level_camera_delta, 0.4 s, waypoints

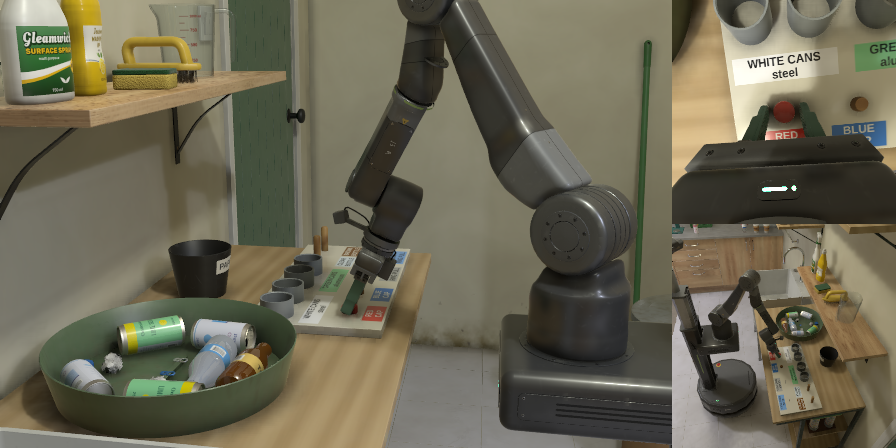R 23 501 1387, -40 91 9, 21 0 98, 44. Base. Camera 538, 0 24 97, 100 1 0

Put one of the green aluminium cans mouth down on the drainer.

R492451494502497503500 B500500500
